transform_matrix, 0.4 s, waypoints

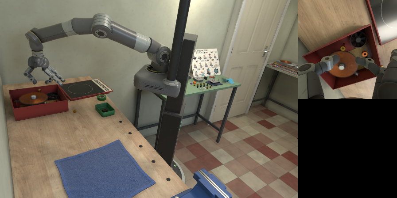R 710 278 1007, 0 0 -100, -93 -38 0, 44, tips 0 -35 163, 30 125 157, 0 33 161, -30 125 156. Base. Camera -201 1317 1615, 19 -87 -46, -96 -27 12
matrix: 0.376 -0.927 -0.002 0.710 -0.927 -0.376 0.000 0.278 0.000 0.001 -1.000 1.007; gripper: 0.044; thumb: 0.000 -0.035 0.163; index: 0.030 0.125 0.157; middle: 0.000 0.033 0.161; ring: -0.030 0.125 0.156
base: 0.000 0.000 0.000

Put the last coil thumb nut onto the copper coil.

matrix: 0.939 -0.344 -0.004 0.670 -0.344 -0.939 -0.004 0.283 -0.002 0.005 -1.000 1.007; gripper: 0.030; thumb: 0.000 -0.028 0.158; middle: 0.000 0.023 0.160
